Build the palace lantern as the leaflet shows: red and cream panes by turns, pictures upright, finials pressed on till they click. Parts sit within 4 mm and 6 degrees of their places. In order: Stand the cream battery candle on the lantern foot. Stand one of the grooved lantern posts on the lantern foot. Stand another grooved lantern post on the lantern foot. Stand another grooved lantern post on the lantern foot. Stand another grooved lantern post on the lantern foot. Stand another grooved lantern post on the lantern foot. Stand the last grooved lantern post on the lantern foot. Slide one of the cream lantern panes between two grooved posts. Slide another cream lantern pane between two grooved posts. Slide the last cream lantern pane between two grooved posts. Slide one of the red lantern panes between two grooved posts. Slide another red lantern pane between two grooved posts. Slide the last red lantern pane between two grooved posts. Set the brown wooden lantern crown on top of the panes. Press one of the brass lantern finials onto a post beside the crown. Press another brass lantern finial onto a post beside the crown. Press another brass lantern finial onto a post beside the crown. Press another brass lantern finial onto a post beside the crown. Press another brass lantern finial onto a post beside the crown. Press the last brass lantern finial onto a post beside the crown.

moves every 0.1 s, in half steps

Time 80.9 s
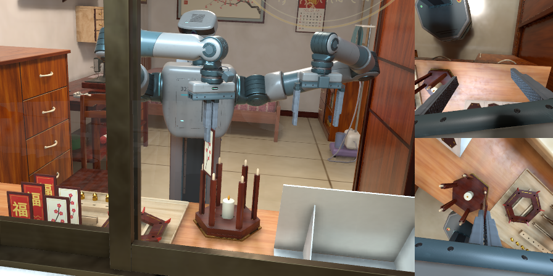C517 R505594552500600500407500464003e427529588 L593589594500600500600500505128e648543654

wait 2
R497504503
R497498503
R497496503
R497492503
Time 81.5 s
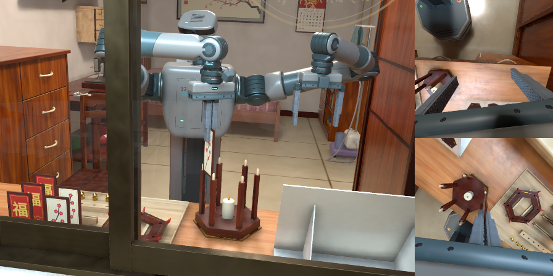C517 R504594552500600500407500464003e427529588 L593589594500600500600500505128e648544654

hold
hold
hold
R499496502
